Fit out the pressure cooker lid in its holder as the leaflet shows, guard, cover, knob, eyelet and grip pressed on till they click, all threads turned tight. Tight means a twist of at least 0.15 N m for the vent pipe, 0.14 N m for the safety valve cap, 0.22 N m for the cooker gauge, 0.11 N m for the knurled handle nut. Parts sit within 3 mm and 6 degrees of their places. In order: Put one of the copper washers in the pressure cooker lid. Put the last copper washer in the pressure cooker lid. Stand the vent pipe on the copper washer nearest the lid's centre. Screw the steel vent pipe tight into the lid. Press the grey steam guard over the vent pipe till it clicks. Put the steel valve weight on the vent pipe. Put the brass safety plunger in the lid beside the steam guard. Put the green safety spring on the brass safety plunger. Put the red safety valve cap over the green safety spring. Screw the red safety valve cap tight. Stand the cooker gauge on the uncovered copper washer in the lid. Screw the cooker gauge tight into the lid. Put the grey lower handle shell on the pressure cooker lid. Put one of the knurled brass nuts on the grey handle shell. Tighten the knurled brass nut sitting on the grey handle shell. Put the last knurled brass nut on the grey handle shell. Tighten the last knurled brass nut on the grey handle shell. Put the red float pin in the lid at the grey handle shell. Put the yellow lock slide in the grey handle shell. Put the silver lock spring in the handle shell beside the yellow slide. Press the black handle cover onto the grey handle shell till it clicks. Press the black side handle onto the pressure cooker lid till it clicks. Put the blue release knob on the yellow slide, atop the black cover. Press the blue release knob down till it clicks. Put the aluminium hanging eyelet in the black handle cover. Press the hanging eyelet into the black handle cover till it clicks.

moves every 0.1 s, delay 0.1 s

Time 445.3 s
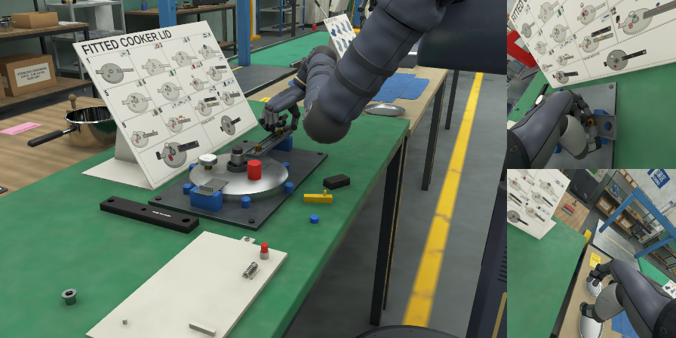C523 R595537627500600500418500557040t515519624i524575625m506574625r490540566l479539560e693497594 L518601546500600501598500518009t517471607i518436608m506457574r490460566l478461560e538568471

Li500505500
L500500500500499500500i500505500
Lt500499499i500501499
Lt501495498i501503497m500500498r500500498l501500499
Lt501492497i501506496m500500497r500500497l501499497
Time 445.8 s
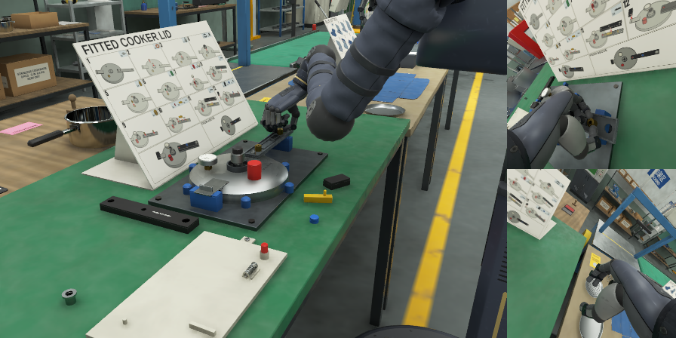C523 R595537627500600500418500557040t515519624i524575625m506574625r490540566l479539560e693497594 L518601546500600500597500525006t517470607i518442609m506457574r490460566l478461560e540568473

L501500500t501492497i501507496m500500497
L500500500500512500500i501508497m500500497r500500497l501499497
L500500500500532500500m500500497r500500497e477499474
L499500500500546500500t501493497i502509496m500500497l500500498
L499501500500550500500t501493496m500500497r500500497l500500498
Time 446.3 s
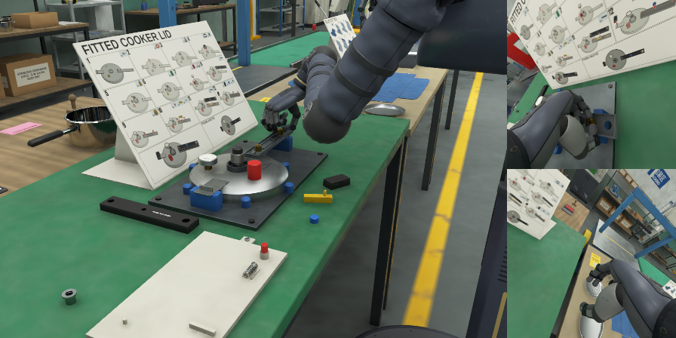C523 R595537627500600500418500557040t515519624i524575625m506574625r490540566l479539560e693497594 L519601546500600500600500502003t518467606i518441608m506456570r490460562l479460556e535568467

L499501500500551500500i502509495m500500497l500500498e464487461
L500501500500551500500m500500497r500499497l500499498
L500501500500551499500
L500501500499551499500m500500497r500499498l500499498
L500501500500549500500e468467486
